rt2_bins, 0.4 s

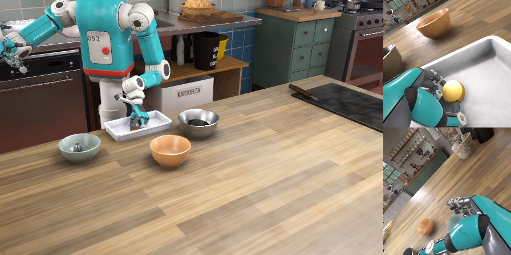R 424 -78 292, -14 99 -2, 92 12 -36, 63, tips 10 -8 81, 14 69 82, 3 70 83, -8 70 80, -19 69 68. L 292 200 4, 38 -21 -90, -49 -87 0, 15, tips 11 -12 72, 11 -46 73, 4 -29 47, -7 -27 41, -14 -26 37. Camera 1393 598 591, -88 -16 -44, -19 98 2

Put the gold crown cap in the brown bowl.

0 128 128 128 128 128 128 0 128 128 128 128 128 128 128 128 128 128 128 128 128 128 128 129 129 149 128 127 129 194 128 129 128 128 127 127 128 128 129 128 128 129 128 128 129
